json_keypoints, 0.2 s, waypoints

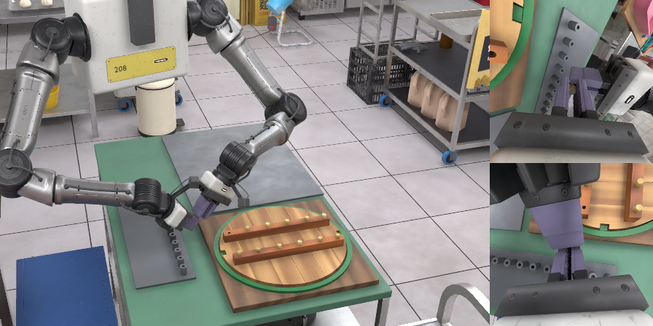R 420 -28 953, 0 71 -71, 100 0 0, 6. L 421 2 976, 0 -65 -76, 0 -76 65, 11. Base. Camera 1705 -666 1982, -73 46 -51, 52 85 1
{"right": {"points": [420.3, -112.7, 1038.1, 407.6, -27.7, 953.4, 433.1, -27.7, 953.4]}, "left": {"points": [420.7, 79.7, 1067.9, 420.5, -9.8, 986.5, 420.5, 14.2, 966.2]}, "base": [0.0, 0.0, 0.000]}

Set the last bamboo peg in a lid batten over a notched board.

{"right": {"points": [419.5, -112.0, 1038.3, 399.8, -27.0, 953.6, 439.3, -26.9, 953.7]}, "left": {"points": [420.8, 79.1, 1067.5, 420.6, -6.5, 982.7, 420.6, 9.7, 969.0]}, "base": [0.2, -0.1, 0.000]}
